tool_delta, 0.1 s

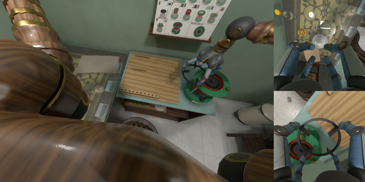R 416 512 389, 0 100 1, 17 -1 99, 170, tips 0 -96 179, 95 1 179, 0 94 179, -95 1 179. L -694 345 169, -1 100 0, 69 0 72, 50, tips 0 35 179, 35 0 178, 0 -34 179, -35 0 179. Base. Camera 1556, 0 91 42, 100 0 0

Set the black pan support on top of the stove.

R446497495500499500485t500517501i474500502m500476502r525500502 L500500500500500500501t500500500i500500500m500500500r501500500 B500500500
